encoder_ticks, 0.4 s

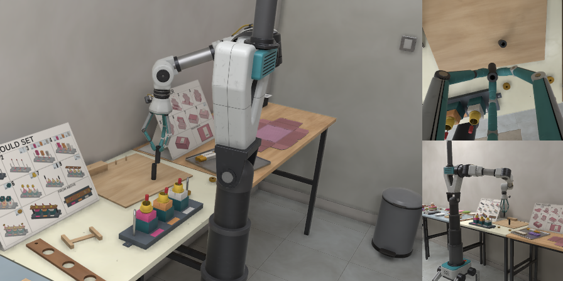R joints 78 74 -102 100 -98 68 -9, 431 -385 966, 1 -1 -100, -80 -60 0, 14, tips 0 -14 198, 12 7 198, -11 6 198. Torso joints 541. Base. Camera -387 1265 1705, 32 -88 -35, -92 -38 9
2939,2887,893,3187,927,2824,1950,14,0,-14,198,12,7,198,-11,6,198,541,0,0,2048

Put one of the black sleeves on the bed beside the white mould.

2975,2978,846,3420,863,2849,2098,0,0,-2,194,-5,-3,191,5,-3,191,540,0,0,2048
